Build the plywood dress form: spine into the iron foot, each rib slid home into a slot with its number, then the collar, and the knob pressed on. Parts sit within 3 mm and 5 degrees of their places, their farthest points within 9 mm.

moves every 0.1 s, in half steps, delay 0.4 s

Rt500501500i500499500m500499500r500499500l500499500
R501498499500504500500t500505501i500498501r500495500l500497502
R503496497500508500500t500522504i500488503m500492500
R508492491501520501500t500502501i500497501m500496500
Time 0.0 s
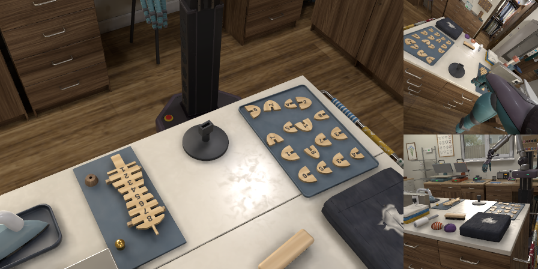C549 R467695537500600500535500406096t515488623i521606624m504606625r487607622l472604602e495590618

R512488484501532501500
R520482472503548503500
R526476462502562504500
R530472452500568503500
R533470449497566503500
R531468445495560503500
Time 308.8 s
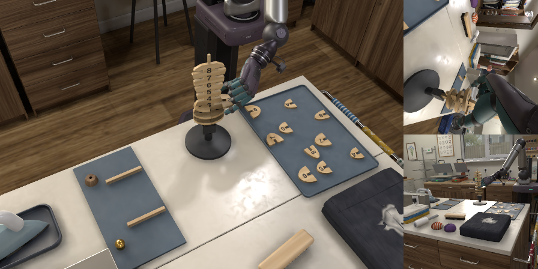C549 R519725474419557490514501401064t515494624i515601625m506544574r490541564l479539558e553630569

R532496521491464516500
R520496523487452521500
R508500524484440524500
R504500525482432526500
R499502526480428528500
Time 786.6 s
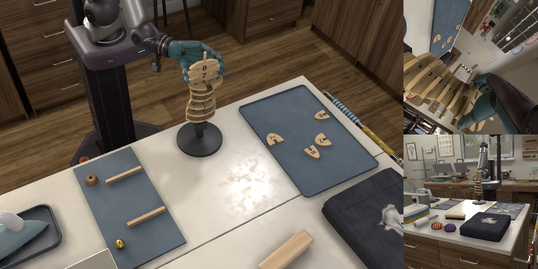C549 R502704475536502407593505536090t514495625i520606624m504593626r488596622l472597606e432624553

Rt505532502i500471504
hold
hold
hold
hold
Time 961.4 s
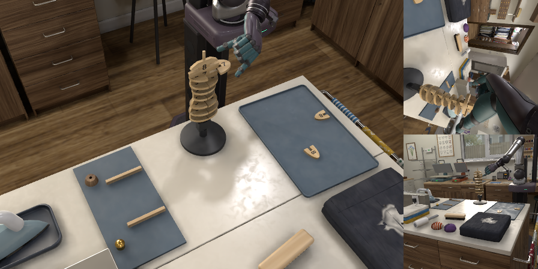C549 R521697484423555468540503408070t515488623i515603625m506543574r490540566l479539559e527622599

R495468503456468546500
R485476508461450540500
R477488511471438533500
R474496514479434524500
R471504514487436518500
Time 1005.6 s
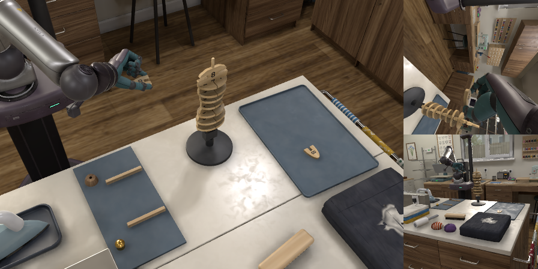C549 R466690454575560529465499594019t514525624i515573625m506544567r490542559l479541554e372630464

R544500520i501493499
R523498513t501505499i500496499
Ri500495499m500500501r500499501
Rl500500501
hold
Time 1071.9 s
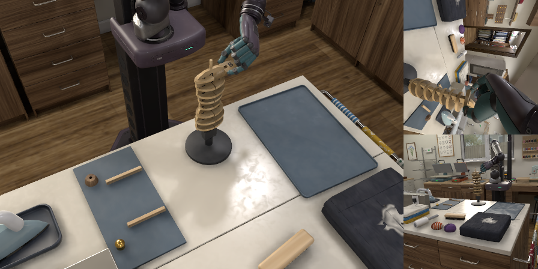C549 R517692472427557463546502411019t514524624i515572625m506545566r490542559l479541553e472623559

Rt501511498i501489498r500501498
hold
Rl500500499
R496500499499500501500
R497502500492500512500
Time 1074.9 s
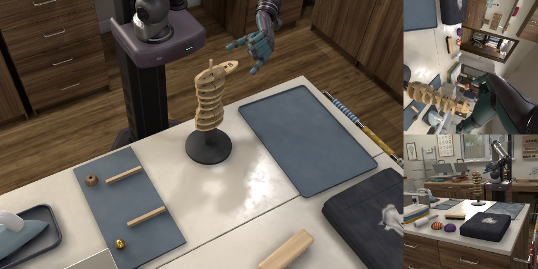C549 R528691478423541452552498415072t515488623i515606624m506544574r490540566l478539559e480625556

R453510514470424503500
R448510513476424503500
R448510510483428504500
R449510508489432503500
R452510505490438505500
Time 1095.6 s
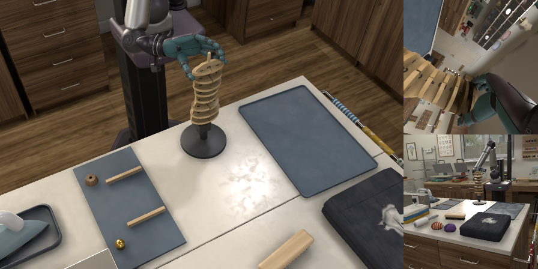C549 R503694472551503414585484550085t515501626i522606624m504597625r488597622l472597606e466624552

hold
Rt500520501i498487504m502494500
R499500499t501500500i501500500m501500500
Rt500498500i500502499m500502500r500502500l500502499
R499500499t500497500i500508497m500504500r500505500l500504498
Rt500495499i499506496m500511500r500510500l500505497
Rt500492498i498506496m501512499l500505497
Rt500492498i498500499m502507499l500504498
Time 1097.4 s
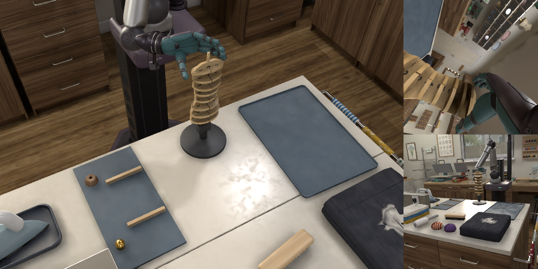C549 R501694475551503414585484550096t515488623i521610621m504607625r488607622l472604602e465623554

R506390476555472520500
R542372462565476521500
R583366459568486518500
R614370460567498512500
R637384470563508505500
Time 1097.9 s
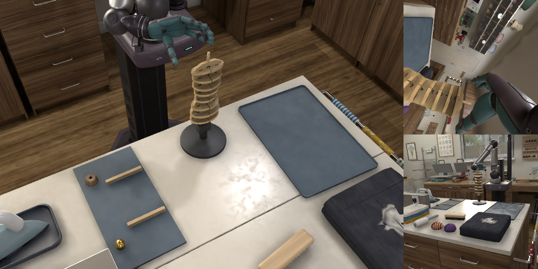C549 R494686482560519422580480557096t515488623i521606624m504607625r488607622l472604602e460622567

R655398480561516498500
R667416494558524493500
R672430506556532488500
R677448519556538486500
R677462533554544481500
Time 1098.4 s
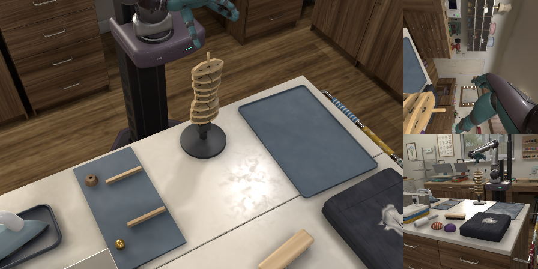C549 R511664475561554442579464550096t515488623i521606624m504607625r488607622l472604602e457622573

R677478546554548476500
R673494559552552472500
R665512570549556469500
R653528581546556466500
R631540582541554469500
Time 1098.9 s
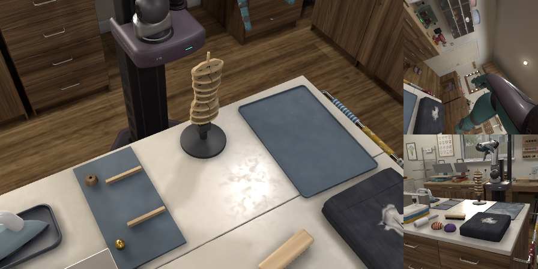C549 R544653477554570453583446515096t515488623i521606624m504607625r488607622l472604602e457622573

R603546579535548473500
R570542566526538480500
R545530549516526485500
R524514530
hold
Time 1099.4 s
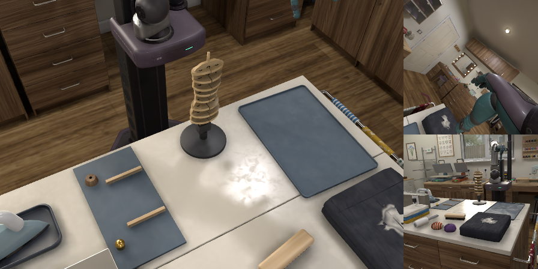C549 R574656490553573457567433469096t515488623i521606624m504607625r488607622l472604602e457622571

hold
hold
hold
hold
hold
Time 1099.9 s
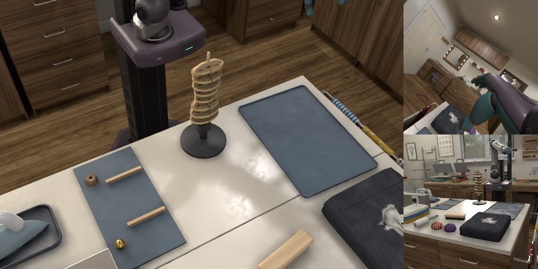C549 R583661497552573456556432453096t515488623i521606624m504607625r488607622l472604602e461622568

hold
R493498499
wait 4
R488498492500502500500
R479500481500506503500
R462502461499510507500
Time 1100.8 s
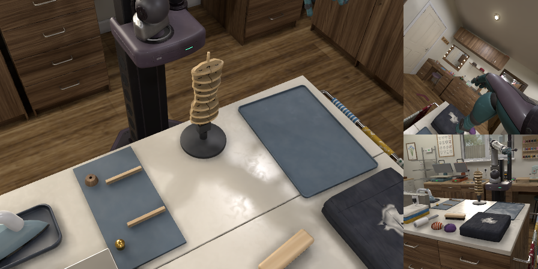C549 R582661497552573456556432453096t515488623i521606624m504607625r488607622l472604602e461622568

R443506441501516511500
R420510418504520514500
R401516401507524517500
R385520389510526519500
R376526386511528518500
R369530388514526518500
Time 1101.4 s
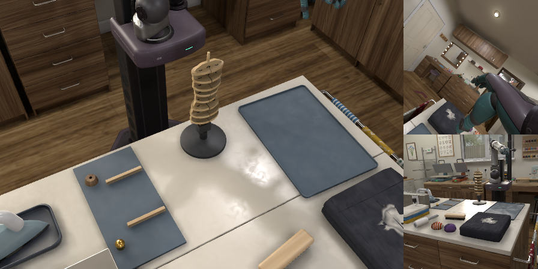C549 R578661492548575454556433451096t515488623i521606624m504607625r488607622l472604602e460622569

R367534391516526515500
R363540396518524513500
R361544400519522512500
R359550406519520512500
R358552410520520510500
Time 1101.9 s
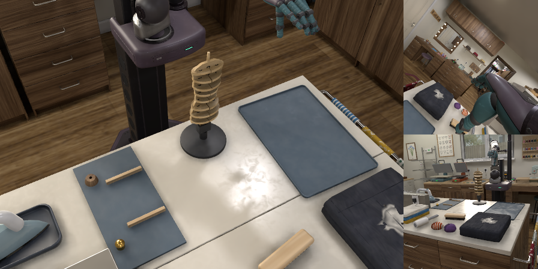C549 R560665474533581452554442439096t515488623i521606624m504607625r488607622l472604602e459622570

R357558414520518510500
R354562420520516507500
R353566424520514507500
R352570432519512506500
R351574436519510506500e511508443
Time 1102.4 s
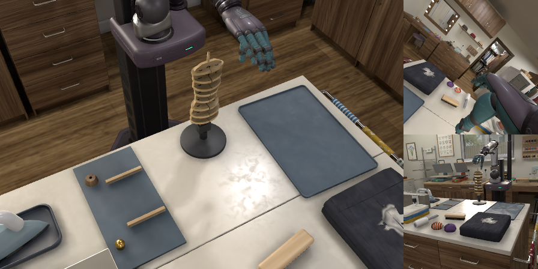C549 R531675453517590459548456424096t515488623i521606624m504607625r488607622l472604602e460622567

R350578443519510506500
R350582449519508506500
R352586456517506505500
R352590461517504505500
R351594468516502503500
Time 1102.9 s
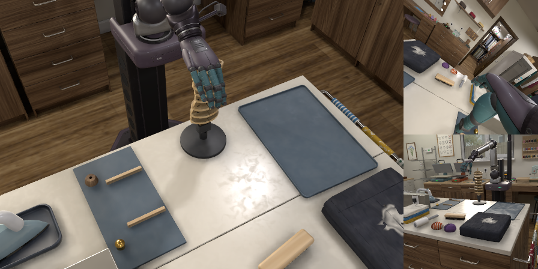C549 R505687440510595469542468415096t515488623i521606624m504607625r488607622l472604602e463622559

R353596475516500503500
R354600480516500503500
R356604487516498503500
R358606491514496505500
R360610498513494504500
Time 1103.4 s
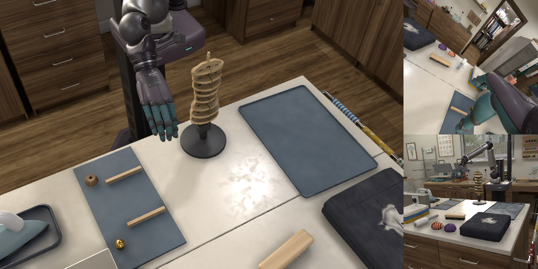C549 R474705431505598482539482410096t515488623i521606624m504607625r488607622l472604602e461625545

R364612505512492505500
R369616511510490504500
R376616515509488505500
R393610517507488504500
R415598517506488503500
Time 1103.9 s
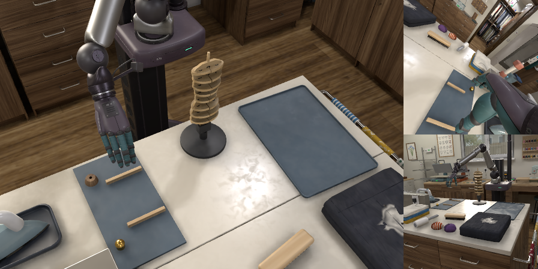C549 R447725428503600493541492409096t515488623i521606624m504607625r488607622l472604602e452632529

R440576516
R462554512501494501500
R482532508
hold
hold
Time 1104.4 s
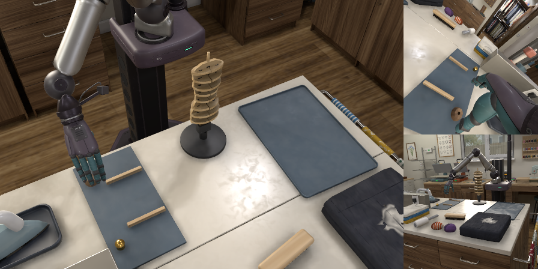C549 R424747430501600499548499412096t515488623i521606624m504607625r488607622l472604602e438643517

R499500504
hold
hold
hold
hold
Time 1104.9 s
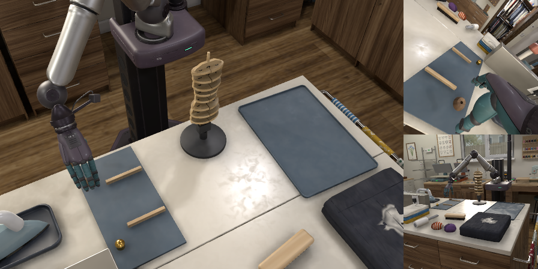C549 R420754431500600500550500413096t515488623i521606624m504607625r488607622l472604602e433647514

R502498504
R504498504
hold
hold
R502498504
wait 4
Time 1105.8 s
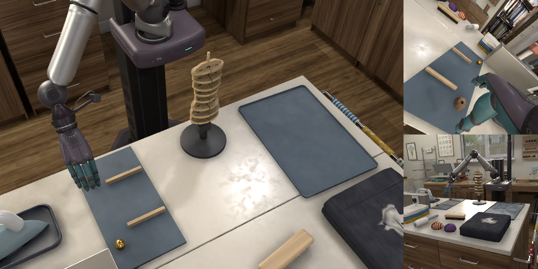C549 R420754432500600500550500413096t515488623i521606624m504607625r488607622l472604602e434646514

Ri501500500r500496500
Ri502500500m501500500r500472499l501488505
Ri503500500m502500500r501444482l504457503
Rr502444456l507438480
Rr502466452l505453455
Rr501490469l502481459
Rl500499480
Rr500500497l501500496
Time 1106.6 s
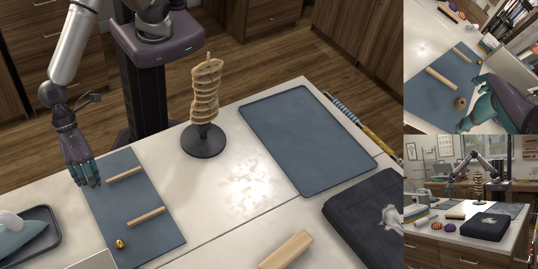C549 R420754432500600500550500413096t515488623i523606624m505607625r488574619l474585609e434646514

Rr500500498l501500498
Rr500500498
Rr500500498l500500498
Rr500500498l500500498
hold
Rr500500498l500501499
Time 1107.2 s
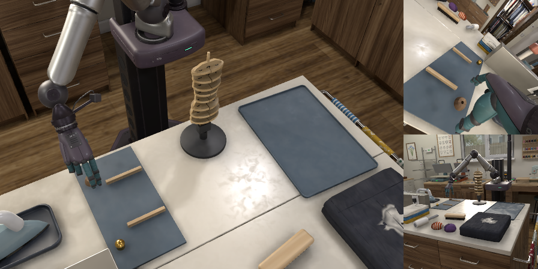C549 R420754432500600500550500413096t515488623i524606624m506607625r490540569l479538562e434646514

Rr500501499
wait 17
R500500503t500504501i500497501m500497500
R500502503t500516501i500484501m500487500
R500506503
R500510503t499512500i500489500m500488500
R500514503t499512500i500489500m500488500
R500514503t500508500i500495500m500488500
R501514501t500506500i500496500m501495500
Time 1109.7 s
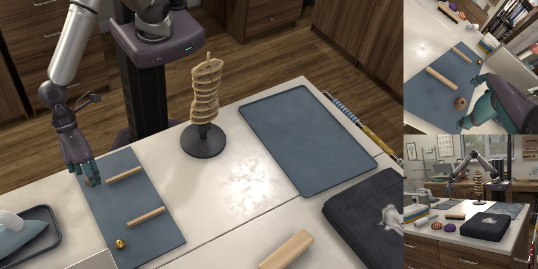C549 R420754432500600500550500413083t516498625i524595626m506598625r490540566l479539560e434646514

R501514501i500497500m501496500
R503514503t500503500i500497500m500499500r500500499l500500499
R502514504t500501500m500497500l501500500
R502514504t500504500i500498500l500500499
R500516503t500499500i500499500l500499500e504508490
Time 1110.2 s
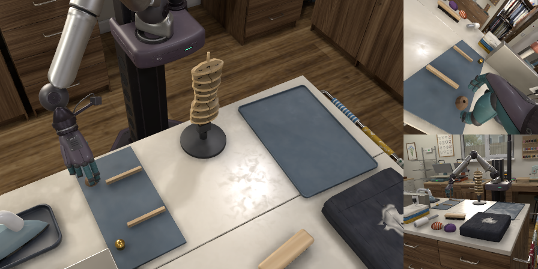C549 R420757432500600500550500413056t515512624i524583625m506583625r490540566l479539560e433647513

R500516503t500499500e504508490
R501514501r500500501e502508491
R501514501e498506493
R500514503e495508493
R500514503e494508495
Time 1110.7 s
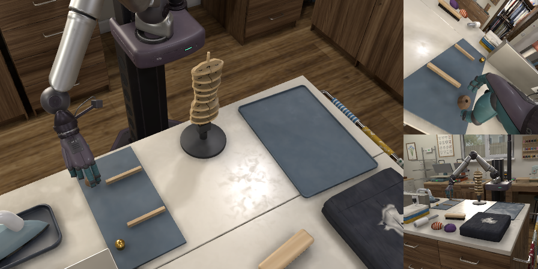C549 R420760432500600500550500413051t515514624i524580626m507580625r490540566l478539559e432649512

R500514503e494508495
R500512503e496506496
R500508503e497504497
R500504503e499502499
Re499502499
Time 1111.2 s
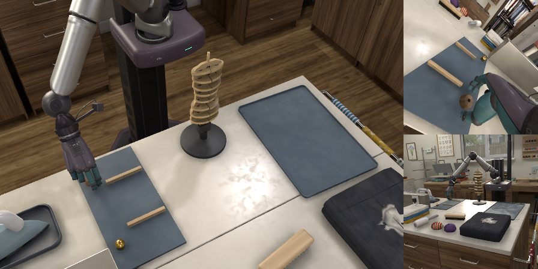C549 R420764432500600500550500413052t515513624i524580626m507580625r490540566l478539559e432650511

hold
Rt500505500i500495500m500495500
hold
Rt500505500i500495500m500495500
Rt500504500i500495500m500495500
Rt500504500i500495500m500495500
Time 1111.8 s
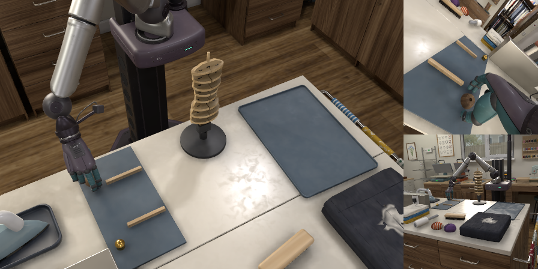C549 R420765432500600500550500413052t515513624i524580626m507580625r490540566l478539559e431651510

Rt500504500i500495500m500495500
Rt500504500i500494500m500495500
Rt500504500i500494500m500495500
Rt500500499i500494500m500499500
Ri500497500m500501500
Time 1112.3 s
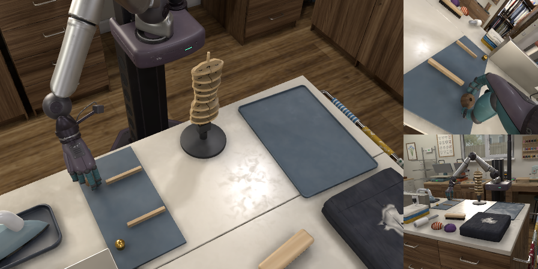C549 R420765432500600500550500413038t515520624i524573626m506573625r490540566l478539559e431651510

Rt500506499i500498499m500498499r500500499l501501500
Rt501509499m500496499r500500497l501501498
Rt501506499m500497499l501500497
Rt500505500r500500497l500500497
Rr500500497
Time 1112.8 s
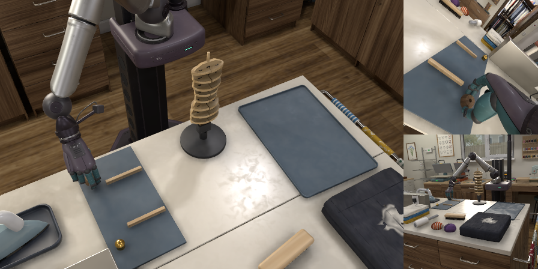C549 R420765432500600500550500413030t515521624i524565626m506568625r490540566l478539559e431651510

Rr500501498l500501498
hold
hold
R500490503t500505499i499498500r500501498
R500480503
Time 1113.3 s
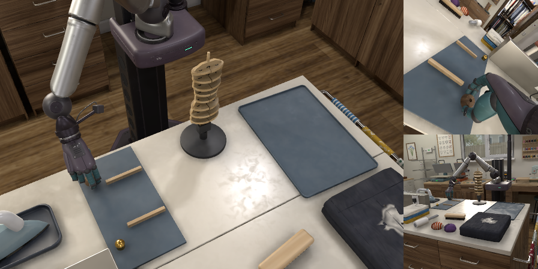C549 R420765432500600500550500413028t515524625i524565625m507568625r490540562l479539556e431651510

R503462503t500507498i499497499m500496499l500500499
R506446505t500505499i500497499
R522430512t500503500
R536416519t500502500i500499500m500499500
R557398527501500501500t500501501i500498501m500497501r500499507l501499506
R560400527t500502501
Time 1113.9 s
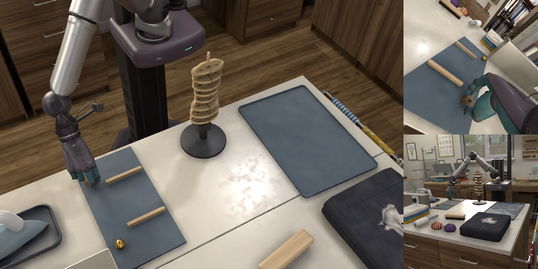C549 R420763432500600500550500413023t515527624i523563625m507566625r490541560l479540554e432650511

R544426520t500503501i500497501m500496501
Rt500504500i500495500m500495500l500500501
Rt500505500i500494500m500495500
Rt500505500i500494500m500494500
R501498501t500505500i500494500m500495500
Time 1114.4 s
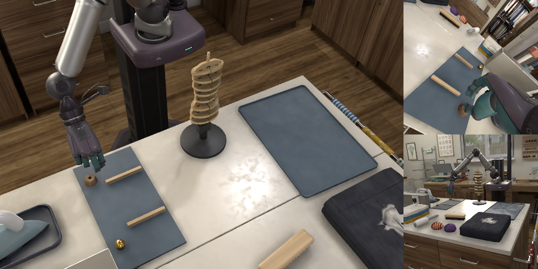C549 R427747435500600500550500413015t515531624i523561625m507562625r490540565l479539559e440640519

Rt499505500m500495500
R500498503t499502500i500500499m500501500
R496502502t500486500i500516500m500516500
R492508500t500474500i501527500m500525500
R484516497i501525499m500521500
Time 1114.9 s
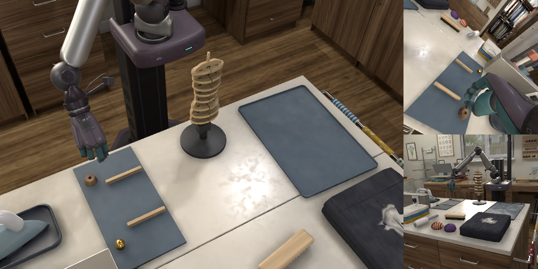C549 R430742436500600500550501413001t516538625i524553626m507554626r490541566l479539560e442638522

R481522494i500515499m500513500
R477524493t500495499
R477526493
R477526493t500499500
R477526493
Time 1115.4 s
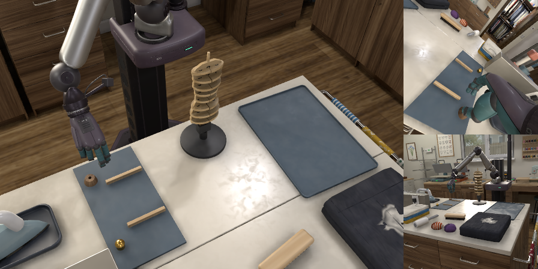C549 R429744436500600501550501413041t515518625i524574626m507575626r490541566l479539560e442638521

R477526493
R477526493
R480528495
R480530495
R484532497
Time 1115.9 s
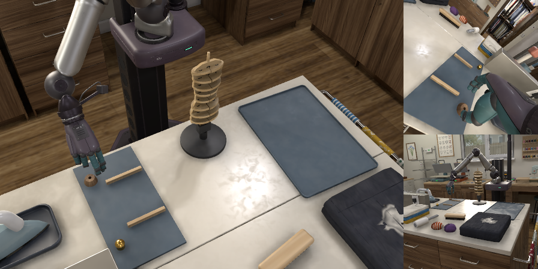C549 R425748434500600501550501413052t515513624i524580626m507580626r490541566l479539560e438642517

R489534498499500499500
R493534499
R497534500
R497534500
R499536501
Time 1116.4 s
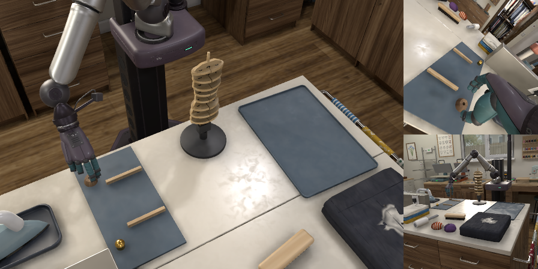C549 R421754432500600501550501413052t515513625i524580626m507580626r490541566l479539560e435646514

R500534503
R500530503
R500522503
R500512503
hold
